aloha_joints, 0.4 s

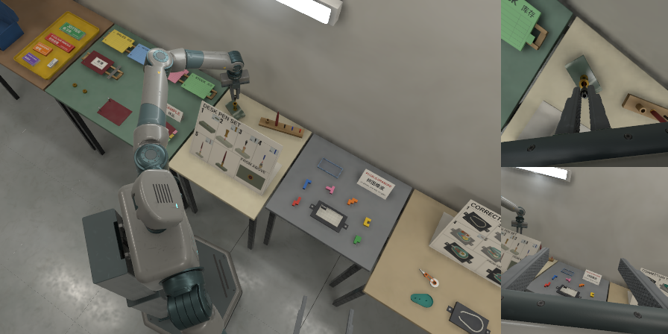R joints 11 36 46 126 -69 86 -29, 457 -367 496, 58 81 -7, 81 -57 12, 128. L joints 82 78 -104 80 -88 68 -95, 501 679 133, 0 0 -100, 99 -12 0, 13. Torso joints 805. Base. Camera 175 -392 1738, 16 39 -91, 95 -32 2
[1.434, 1.370, -1.815, 1.401, -1.537, 1.192, -1.665, 0.10, 0.192, 0.630, 0.803, 2.207, -1.202, 1.501, -0.514, 1.00, 0.805, 0.000, 0.000, 0.000]

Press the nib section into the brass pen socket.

[1.449, 1.361, -1.866, 1.391, -1.521, 1.158, -1.669, 0.00, 0.193, 0.631, 0.803, 2.208, -1.201, 1.501, -0.513, 1.00, 0.804, 0.000, 0.000, 0.000]
